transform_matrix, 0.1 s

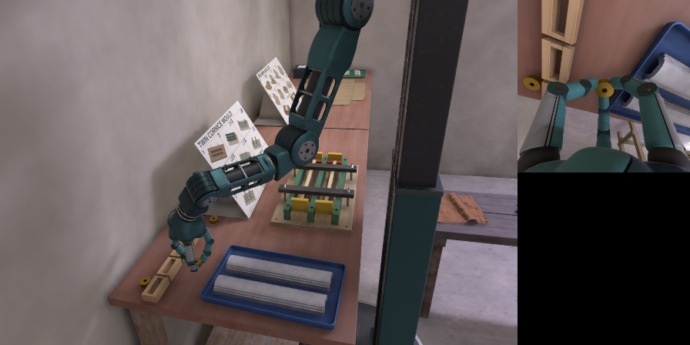R 421 295 51, -3 1 -100, -99 14 3, 22, tips 0 -19 151, 17 10 152, -17 10 152. Base. Camera 10 947 701, 28 -84 -47, -96 -27 -8
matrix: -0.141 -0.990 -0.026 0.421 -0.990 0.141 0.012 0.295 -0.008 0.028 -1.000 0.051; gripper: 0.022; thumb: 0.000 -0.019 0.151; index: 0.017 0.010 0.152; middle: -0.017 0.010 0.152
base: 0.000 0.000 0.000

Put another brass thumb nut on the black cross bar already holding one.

matrix: -0.294 -0.954 -0.051 0.399 -0.956 0.294 0.011 0.246 0.004 0.052 -0.999 0.063; gripper: 0.007; thumb: 0.000 0.003 0.139; index: -0.014 -0.007 0.130; middle: 0.013 -0.006 0.131
